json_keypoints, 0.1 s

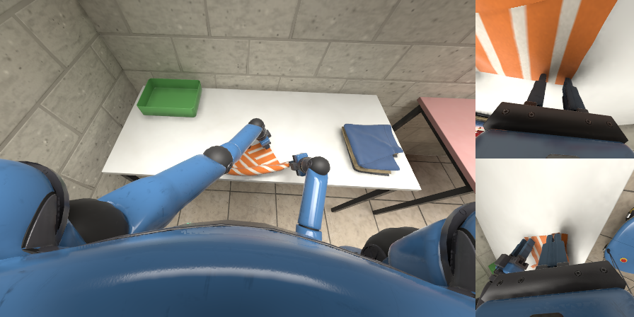R 485 -236 89, 48 13 -87, -81 -32 -50, 3. L 634 -111 18, 19 -33 -92, 87 50 0, 34. Base. Head 5 62. Camera 93 6 833, 47 4 -88, 9 -100 0
{"right": {"points": [427.4, -252.3, 192.9, 494.3, -232.7, 94.5, 476.1, -239.9, 83.3]}, "left": {"points": [611.3, -71.5, 129.0, 657.5, -97.7, 18.1, 610.6, -124.6, 18.1]}, "base": [0.0, 0.0, 0.000], "head": [0.086, 1.082]}

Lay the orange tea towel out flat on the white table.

{"right": {"points": [427.8, -252.4, 192.6, 495.0, -232.7, 94.4, 476.2, -240.1, 82.9]}, "left": {"points": [611.3, -71.4, 128.6, 656.0, -98.3, 17.5, 611.7, -123.6, 17.5]}, "base": [0.0, 0.1, 0.000]}
